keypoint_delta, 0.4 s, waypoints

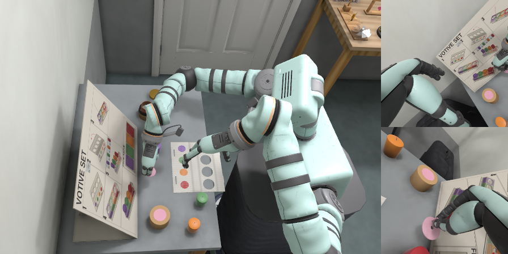R -14 998 528, -1 100 -4, -24 -4 -97, 0, tips 13 35 104, 14 44 105, 5 37 56. L 122 687 402, 0 100 0, 99 0 14, 81, tips 13 10 103, 18 -89 104, 3 -90 105. Camera 1881, 10 81 58, 99 -12 0

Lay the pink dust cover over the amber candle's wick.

R489472625498501483496496475t502509497i502491497m500501498 L500500502499500499499500499
